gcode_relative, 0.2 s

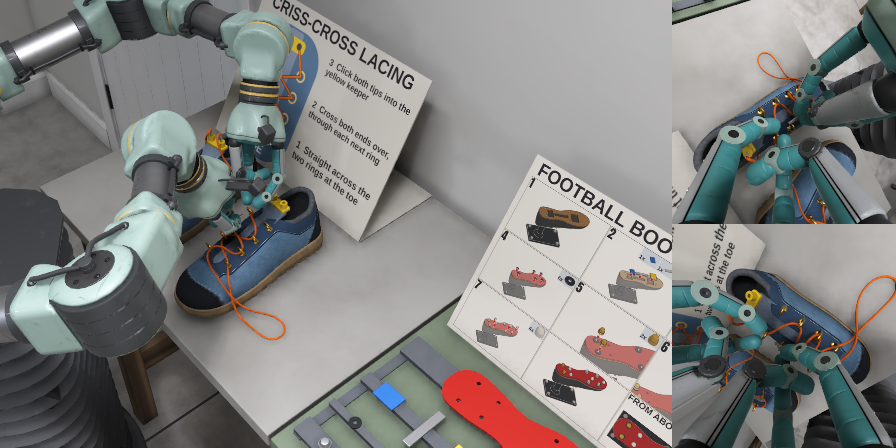R 499 40 131, 33 33 -88, -69 -55 -47, 7, tips 0 24 114, 5 1 145, -5 1 145. L 529 65 142, -18 -48 -86, -77 -48 43, 21, tips 0 -29 102, 12 -7 146, -12 -7 146. Base. Camera 533 -887 1000, 10 71 -70, 99 -14 0

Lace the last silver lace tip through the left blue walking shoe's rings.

T1 G91 G1 X-8.4 Y2.2 Z-8.2 A-0.5 B-0.3 C0.3 S16.6
T2 G91 G1 X-8.0 Y7.6 Z-5.0 A0.3 B-3.1 C-3.1 S20.8
